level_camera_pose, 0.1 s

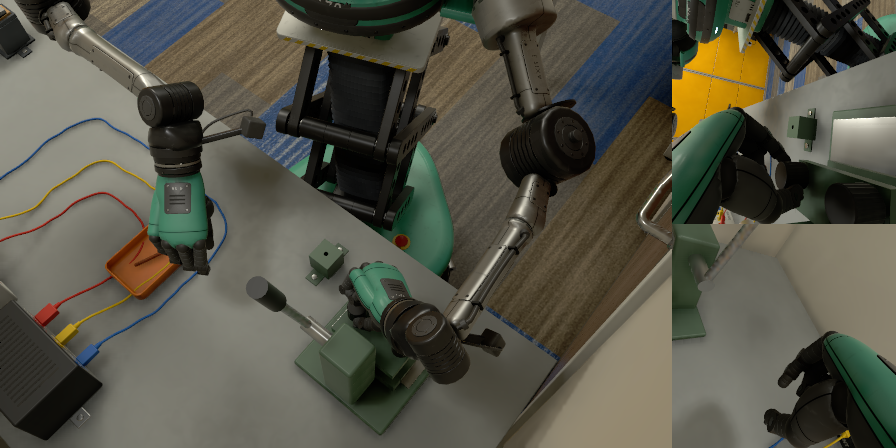R -216 803 406, 0 100 -7, 0 -7 -100, 14, tips 15 27 124, 15 67 125, 6 44 74, -9 40 66, -21 39 59. L -1 851 342, -48 87 6, 4 9 -99, 12, tips 15 -27 124, 15 -64 125, 7 -45 63, -10 -43 56, -22 -42 51. Base. Camera 958, -4 87 49, 100 4 0
R446701351500600493500493400014t500500500i500500500m500500500r500500500l500500500 L500713336452587506504509401012t500500500i500500500m500500500r500500500l500500500 B500500500

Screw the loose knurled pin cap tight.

R446701352500600493500493400014 L500713336451587504508509401000t501500500i501499500
